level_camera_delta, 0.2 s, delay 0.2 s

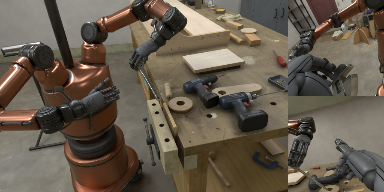R -166 422 698, 45 31 84, 85 -44 -30, 0, tips 54 80 67, 20 68 88, 4 71 93, -11 66 89. L -61 390 852, -31 90 31, 79 6 62, 44, tips 12 -12 104, 17 -69 105, 3 -68 105, -10 -62 102. Camera 1519, -6 54 84, 99 10 0

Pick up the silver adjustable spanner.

R558503573500477500500i500500500m500500500r500500500 L482498549501529501485t504458484i500529493m500513497r500503499
